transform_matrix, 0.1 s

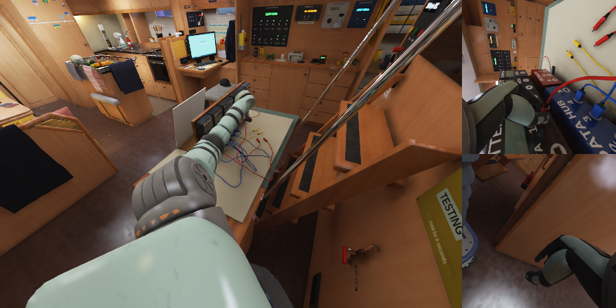R 133 -339 589, 0 0 -100, 99 17 0, 13, tips 13 22 105, 13 57 105, 6 37 62. L 431 773 1026, -36 53 -77, -83 -56 0, 0, tips 13 -31 105, 14 -50 106, 6 -38 52. Base. Head 62 42. Camera 55 74 1468, 32 66 -68, 88 -47 -4
right matrix: -0.169 0.986 -0.002 0.133 0.986 0.169 0.000 -0.339 0.000 -0.002 -1.000 0.589; gripper: 0.013; thumb: 0.013 0.022 0.105; index: 0.013 0.057 0.105; middle: 0.006 0.037 0.062
left matrix: 0.428 -0.830 -0.358 0.431 -0.635 -0.558 0.534 0.773 -0.643 -0.001 -0.766 1.026; gripper: 0.000; thumb: 0.013 -0.031 0.105; index: 0.014 -0.050 0.106; middle: 0.006 -0.038 0.052
base: 0.000 0.000 0.000
head: 1.084 0.731

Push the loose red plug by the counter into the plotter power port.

right matrix: -0.169 0.986 0.000 0.133 0.986 0.169 0.000 -0.339 0.000 0.000 -1.000 0.589; thumb: 0.013 0.021 0.105; index: 0.013 0.057 0.106
left matrix: 0.429 -0.829 -0.360 0.427 -0.634 -0.560 0.534 0.777 -0.644 -0.001 -0.765 1.026; thumb: 0.019 -0.069 0.081; index: 0.021 -0.012 0.081; middle: 0.006 -0.038 0.053
